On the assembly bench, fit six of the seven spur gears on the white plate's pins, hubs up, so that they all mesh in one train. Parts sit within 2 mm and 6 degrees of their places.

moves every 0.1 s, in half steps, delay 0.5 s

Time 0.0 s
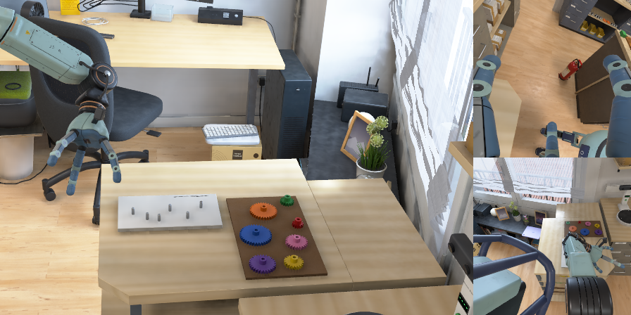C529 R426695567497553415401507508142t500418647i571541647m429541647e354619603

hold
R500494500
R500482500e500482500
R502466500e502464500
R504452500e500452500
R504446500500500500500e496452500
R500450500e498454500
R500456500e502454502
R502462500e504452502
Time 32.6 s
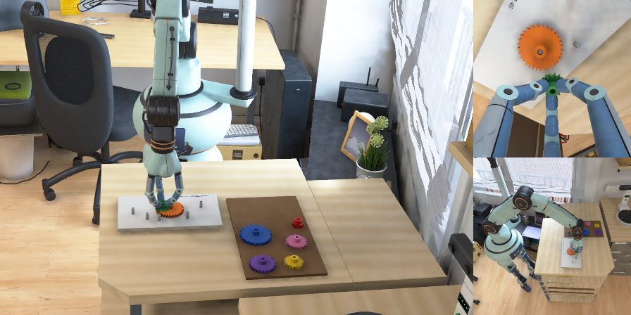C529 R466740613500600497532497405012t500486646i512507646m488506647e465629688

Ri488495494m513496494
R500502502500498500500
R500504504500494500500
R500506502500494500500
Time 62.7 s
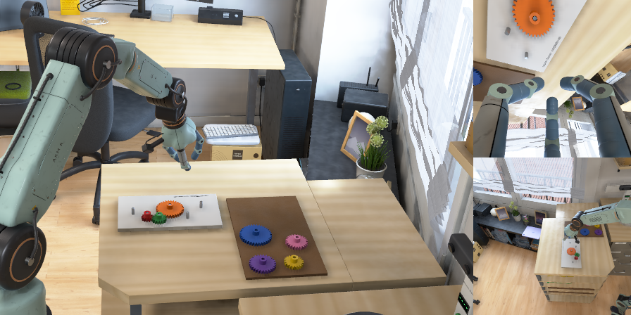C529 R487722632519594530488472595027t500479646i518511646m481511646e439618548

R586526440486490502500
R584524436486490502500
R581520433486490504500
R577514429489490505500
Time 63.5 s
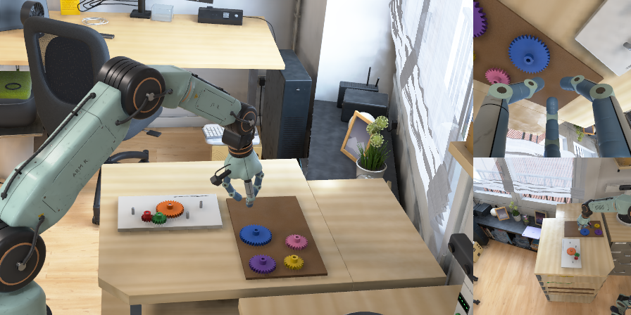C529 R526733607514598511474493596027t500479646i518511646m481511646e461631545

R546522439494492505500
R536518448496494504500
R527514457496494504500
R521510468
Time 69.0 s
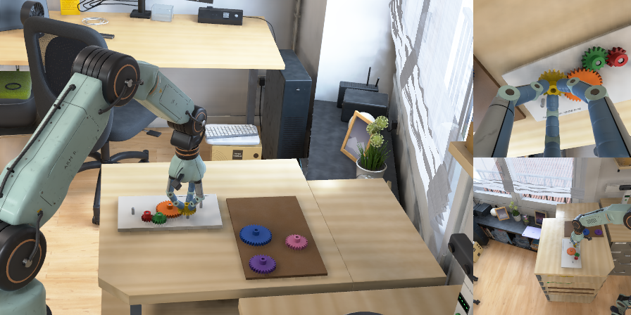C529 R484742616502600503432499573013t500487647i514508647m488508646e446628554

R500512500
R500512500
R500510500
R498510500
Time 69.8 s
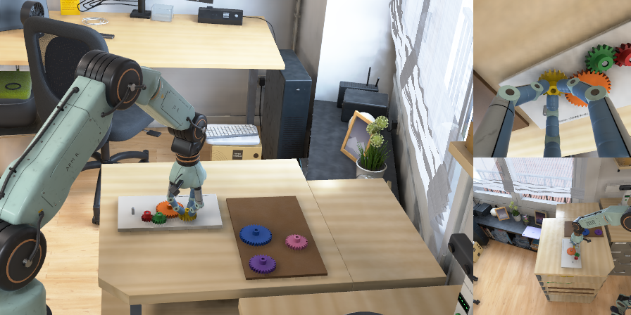C529 R484748616502600503434500575013t500487646i513509647m488508646e447630556

Rt500499500i501500500m499500500
Rt500498500i502501500m498501500
Rt500496500i504502500m496502500
Rt500493500i506503500m495504500
Rt500493500i506503500m496503500
Rt500494499i506503500
Rt500496499i503501500m499500500
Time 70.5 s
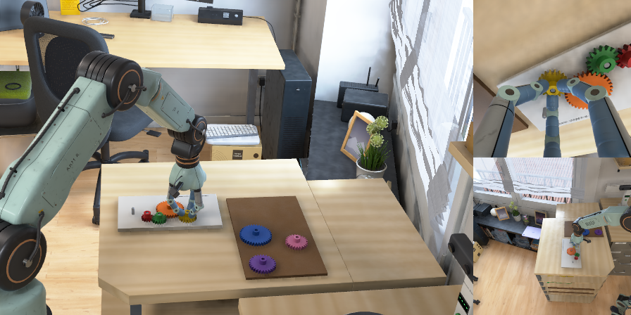C529 R484748616502600503434499575015t500486647i514509647m487508647e447631556

R502494500t500499500
R502484500t500502501i501500501
R506470497500498500500i499499500
R513458494500496500500i498499500
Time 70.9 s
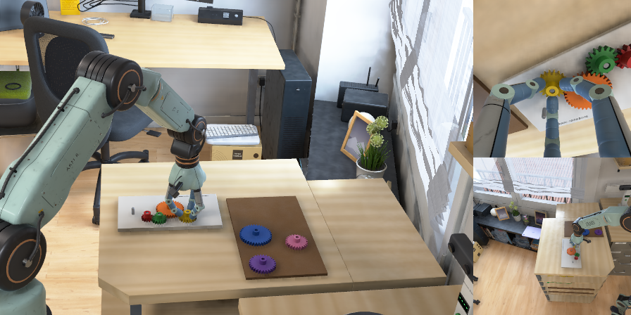C529 R484748616502600503434500575027t500479647i519511646m482511646e447631556

R535456488500496500500
R560460481498494500500
R578470477498492500500
R586484472500492498500
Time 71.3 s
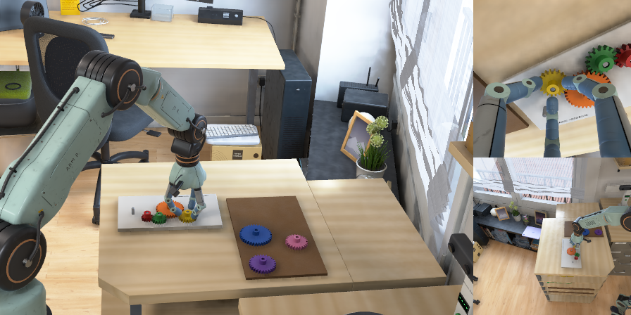C529 R484746616502600503434500575030t500478647i521512647m482511646e446629554

R589494470500492498500
R589500470498490498500
R587506472498490500500
R580510475500492500500
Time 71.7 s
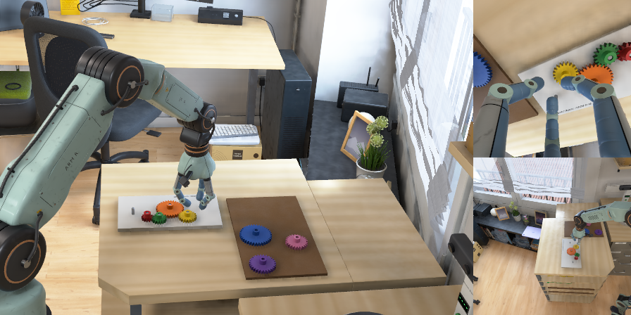C529 R494737612502600502431500572027t500479647i519511646m482511646e451627550

R568516478500494498500
R554524482500496498500
R535528488
R518530496500498498500
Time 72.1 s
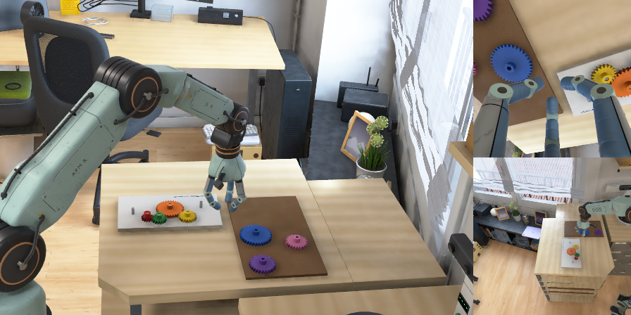C529 R513736606502600502426500567027t500479647i519511646m482511646e461633548

R506524499
R500514500
R500504500
hold
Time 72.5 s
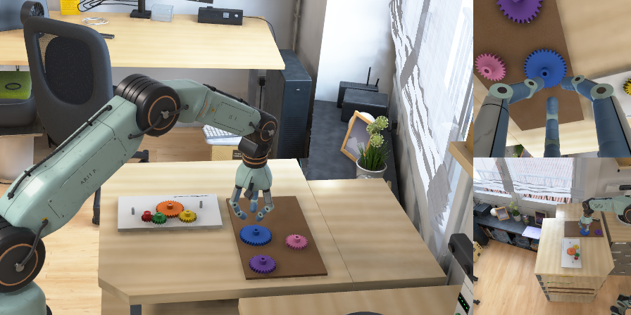C529 R527740601502600502423500564027t500479647i519511646m482511646e468641547

hold
R500510500
R498518500
R498524500
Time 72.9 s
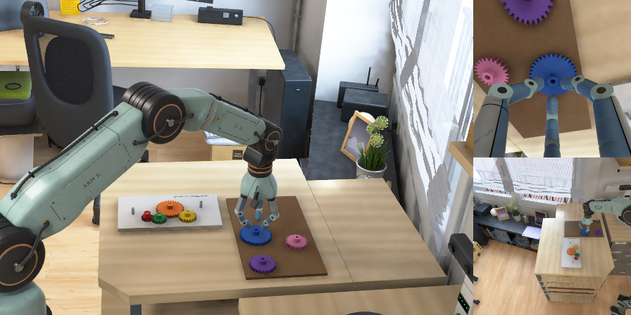C529 R528744601503600502423501563027t500479647i519511646m482511646e468643548

R500522502
R500516502
R500508500
hold
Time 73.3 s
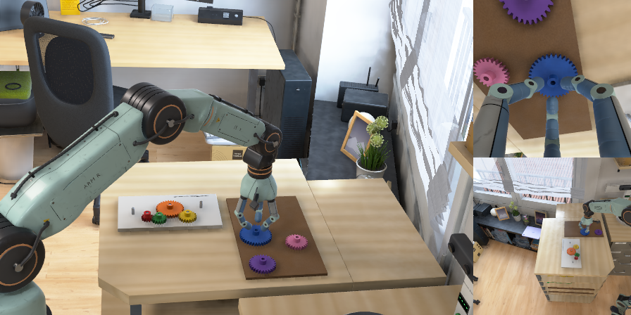C529 R528746601503600502423501563027t500479647i519511646m482511646e469644548

hold
hold
Rt500506500i496498500m504498500
R500502500
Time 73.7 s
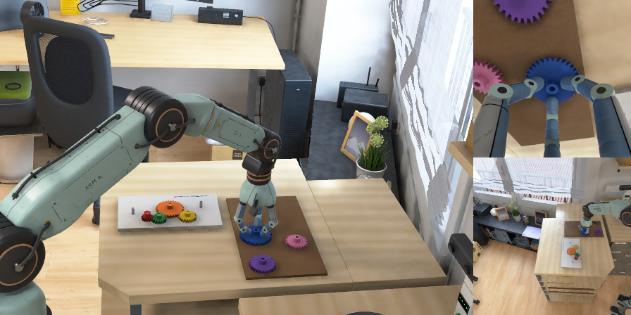C529 R528750601503600502423501563027t500479647i519511646m482511646e469645549

Rt500506499i496498500m504497500
Ri496498500m504497500
Rt500500499i496498500m504497500
Ri496498500m504498500
Rt500502500i499499500m502499499
Rt500505498i495497497m506497496
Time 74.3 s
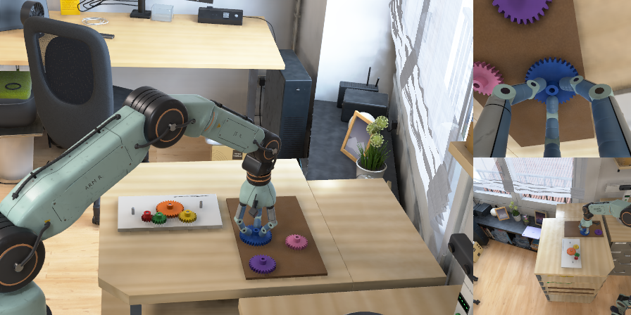C529 R528750601503600502423501563020t500483647i516509646m484509647e469646549

R502496500t500508497i491495495m510495494
R500484500t500509496i490494494m511494494
R494468505
R487452511500496500500
R469448526500492500500
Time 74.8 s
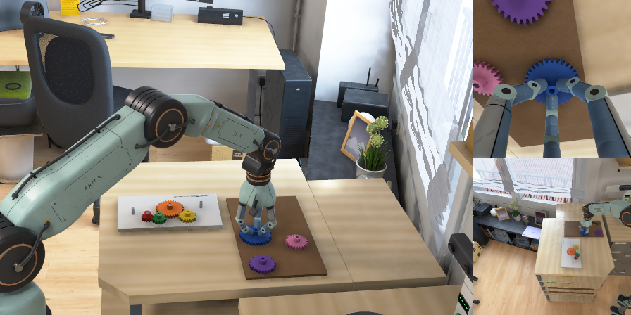C529 R528750601503600502423501563015t500484647i513508647m487507647e469646549

R444454542500490500500
R426468556500488500500
R416484564500488502500
R418494563500488502500
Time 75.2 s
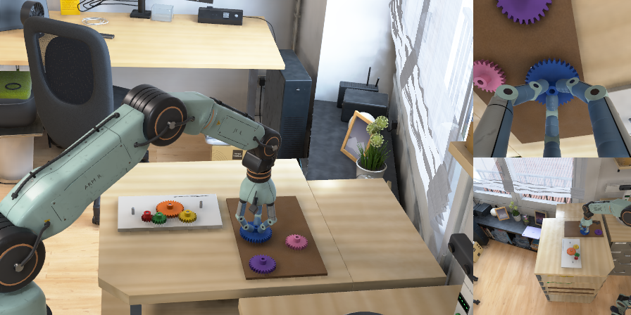C529 R527745602503600502422501563013t500486646i513507646m488507646e468642548

R422500559500488500500
R429506554500490500500
R439512547500492500500i490496495
R456516535500494502500
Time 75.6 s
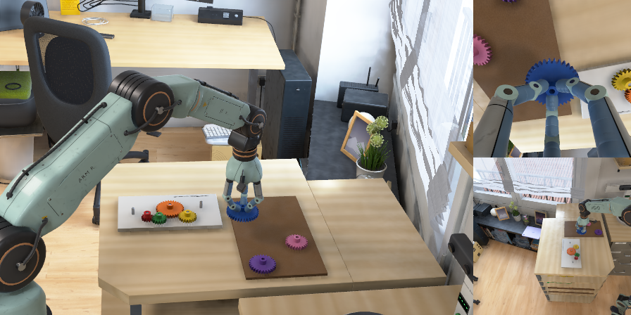C529 R514737612503600502417501556013t500486646i513507646m488507646e459637552

R470520523
R483520512
R494512505502498500500
R500506500
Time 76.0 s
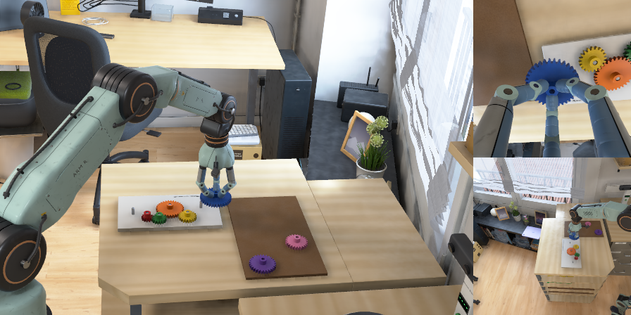C529 R498737625503600502413501550013t500486646i513507646m488507646e451638558

hold
hold
hold
R500502500
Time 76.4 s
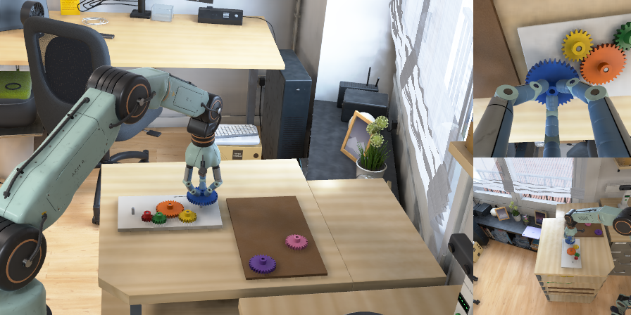C529 R492741629502600502412501548013t500486646i512508646m488507646e450640561

R498504498
R498508498
R500510498
R500512500
R500510500t500508496m510495495
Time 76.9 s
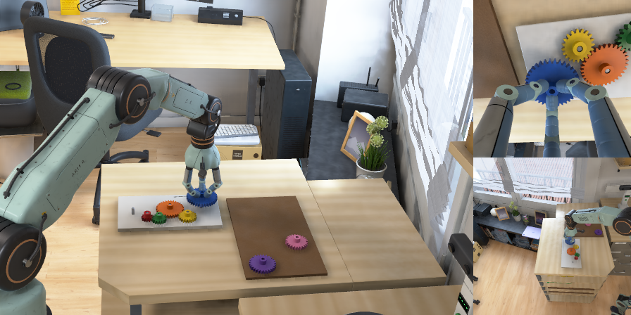C529 R493742629502600503412500547013t500486646i512508646m488507646e450640561

R500510500
R500512500
R500512500
R500510500
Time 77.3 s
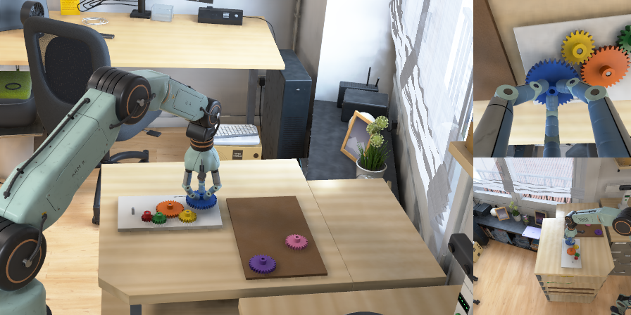C529 R492744629502600503412500547013t500486646i512508646m488507646e450641561

R500510500
R500510500
R500506500
hold
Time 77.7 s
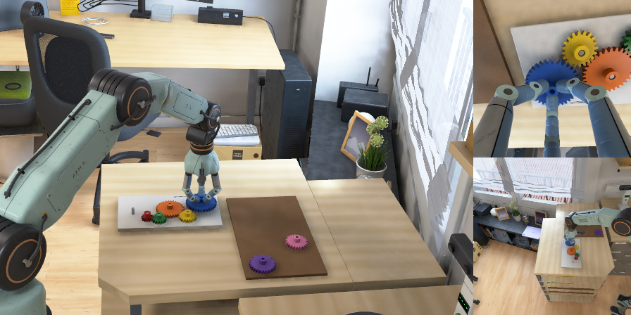C529 R492746629502600503412500547012t500486646i512508646m488507646e451642561

hold
Rt500506498i493497497m508497497
Rt500502499i498499499m502499499
Rt500499500i501501500m499500500
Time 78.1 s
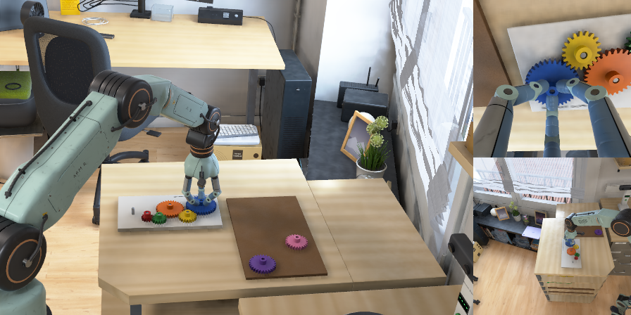C529 R492748629502600503412500547012t500486646i512508646m488507646e451643562

Rt500496500i503501500m497501500
Rt500495500i504502500m496502500
hold
Rt500497500m497502500
Ri502500500
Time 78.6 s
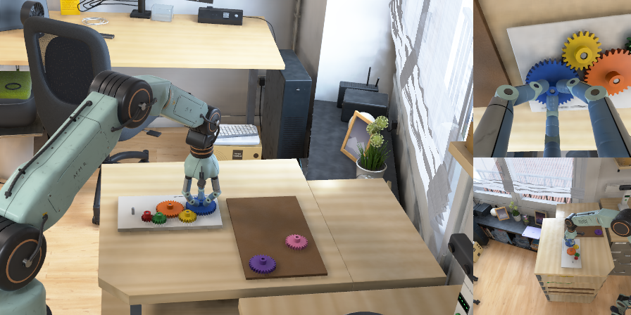C529 R492748629502600503412500547014t500486646i513509646m487508647e451643562

R500498500t500498500
R500488500
R502474496
R509460487
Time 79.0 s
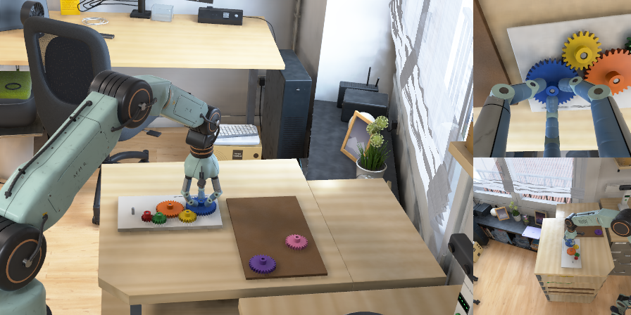C529 R492748629502600503412500547023t500481646i517510646m483510647e451643562

R519452472498496500500
R536456448498494500500
R552468428500494500500
R561482415498494498500
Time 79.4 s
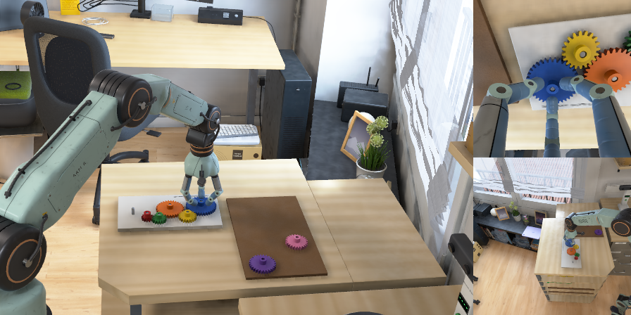C529 R492745629502600503412500547026t500479646i518510646m482511647e450641561

R563492411498492498500
R563498411498492500500
R563498411498492500500
R563500411498492498500
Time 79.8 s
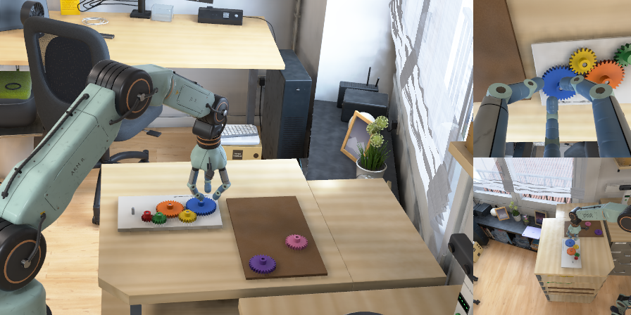C529 R500737618502600503410500544026t500479646i518510646m482511647e453633554

R563502411498494498500
R559506415498494498500
R552510426498494498500
R546518439498494500500
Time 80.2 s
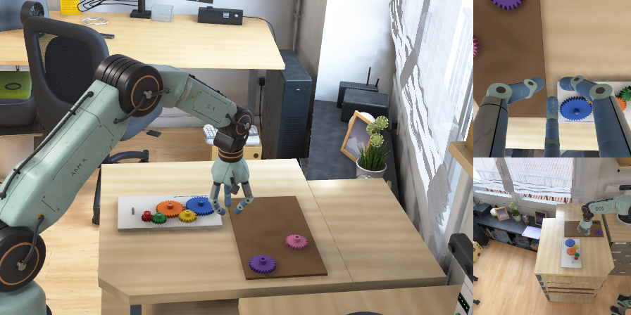C529 R514735598502600502408501539026t500479646i518510646m482511647e459627544

R533526452500496500500
R521530472
R509530487
R502522496
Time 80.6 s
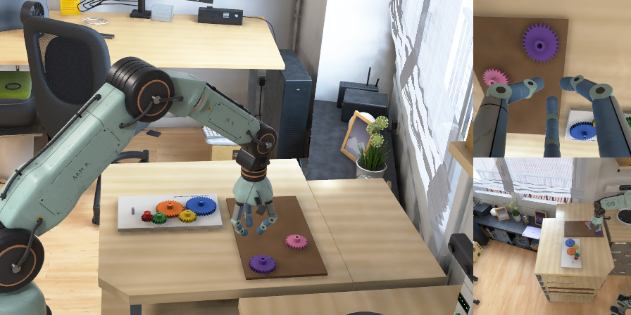C529 R527736580503600502406502534026t500479646i518510646m482511647e465626535

R500510498
R500502500
hold
hold
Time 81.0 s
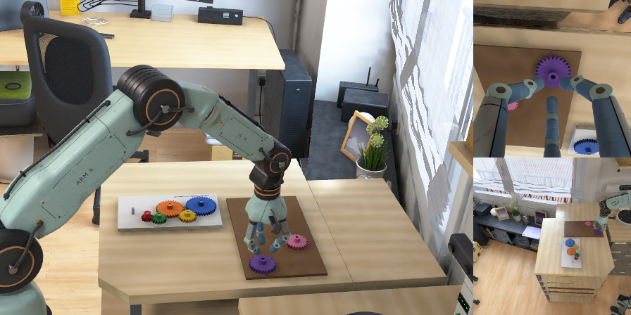C529 R532743572503600502405502532026t500479646i518510646m482511647e469629533

R500510502
R500520502
R500524500
R500522500
R500516500
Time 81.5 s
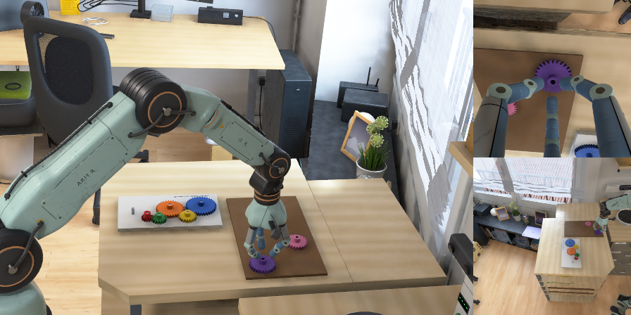C529 R531744572503600502405502532026t500479646i518510646m482511647e470629533

R500508500
R500504500
hold
hold
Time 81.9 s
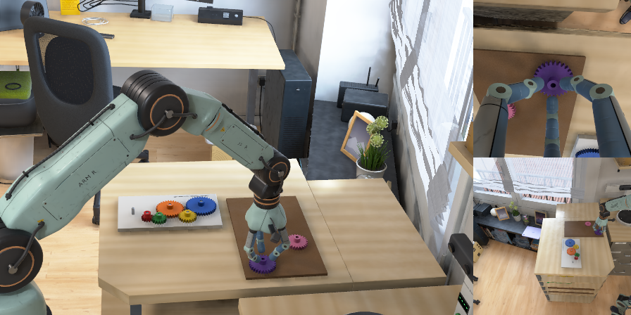C529 R531748572503600502405502532026t500479646i518510646m482511647e471632534

hold
Rt500504501i496498501m505497500
hold
Rt500505500i496498500m505497500
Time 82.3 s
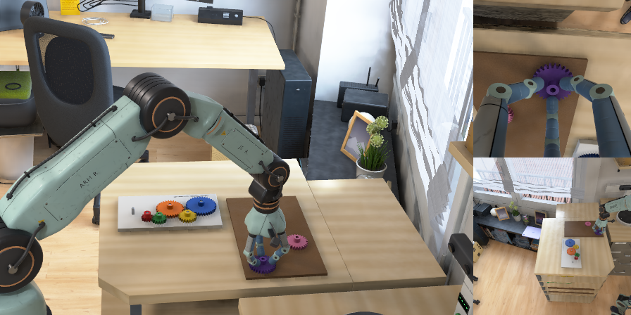C529 R532750572503600502405502532026t500479646i518510646m482511647e472632535

Rt500506500i495497500m505497500
Rt500506500i495497500m505497500
Rt500501499i499499499m502499499
Rt500503497i495497496m506497496
Rt500507496i491495494m510494494
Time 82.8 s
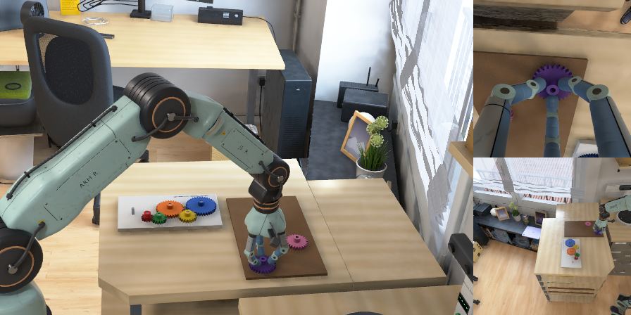C529 R531750572503600502405502532018t500483647i515509647m486508647e471632535

Rt500509495i488493493m512493493
R500500500t500509496i489494494m511494494
Ri489494495
Rm510493494
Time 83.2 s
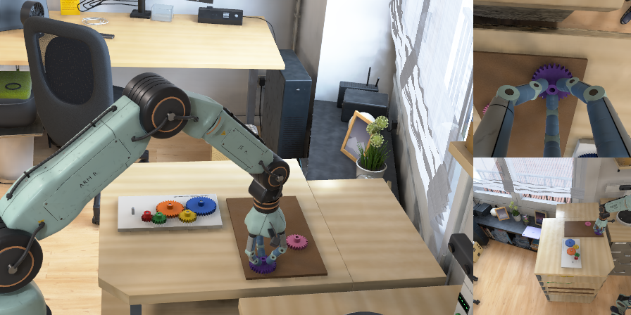C529 R531750572503600502405502532014t500485647i514508647m488507647e472632535

R500494500
R500484500
R496470502500498500500
R489456505500496500500
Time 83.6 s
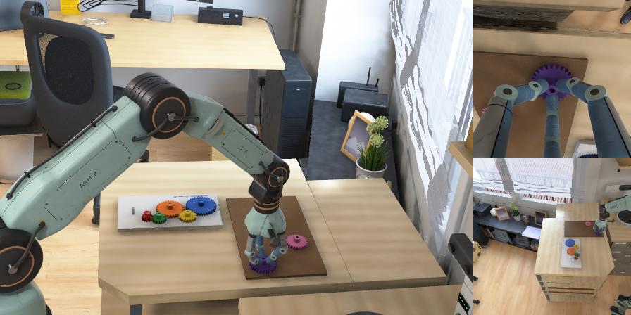C529 R532750572503600502405502532012t500486646i513507646m489507646e472633535

R470452515498492500500
R445456530498486500500
R426466540500482500500
R416480545500482500500
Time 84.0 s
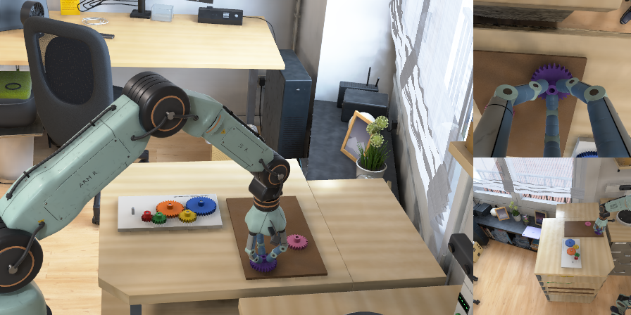C529 R531746573503600502405502532012t500485646i512507646m489507646e470631534

R413492548500480502500
R413498548500480502500
R413498548500480500500
R411500548500480500500i490493494
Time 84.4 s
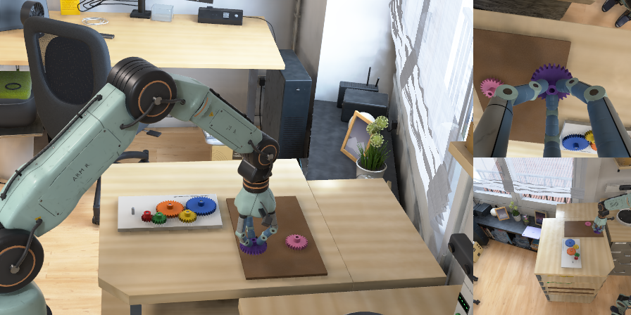C529 R521737578503600502403503523012t500485646i512507646m489507646e462623535

R411500548500480502500
R413502548500480502500
R413500548500480502500
R413500548500480502500
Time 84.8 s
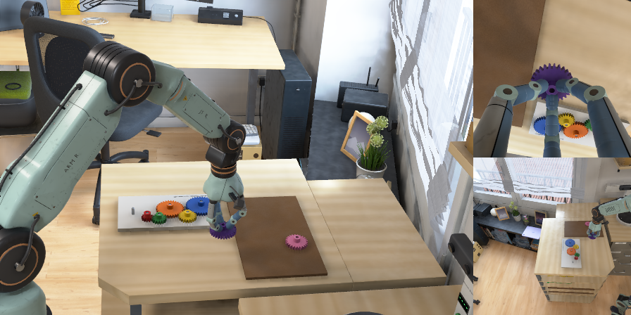C529 R502736589503600502400503508012t500485646i512507646m489507646e452618539

R413500548500480502500
R413500548500480502500
R416502545500482500500
R420506543500482500500
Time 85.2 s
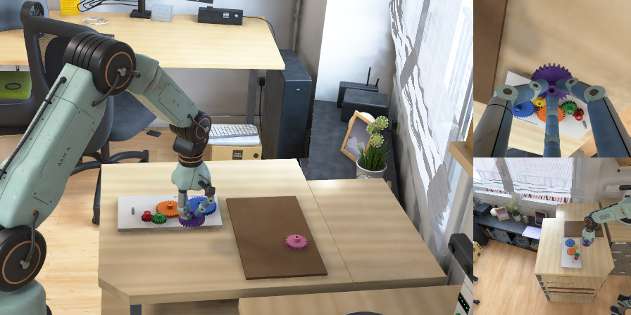C529 R482736600502600502400503492012t500485646i512507646m489507646e443616543

R428508538502486502500
R441510533502490502500
R456514525i491493494
R470520515
